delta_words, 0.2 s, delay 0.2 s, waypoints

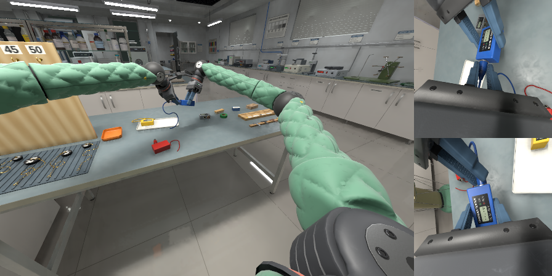R -114 238 796, -41 81 -42, -48 20 85, 45. L -168 223 770, 26 74 62, 28 56 -78, 18. Camera 419, 0 52 86, 100 0 0

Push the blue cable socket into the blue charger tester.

R left 3 up 1 near 2 ccw 1 tipleft 1 close 10 L right 2 down 1 tipaway 0 close 18
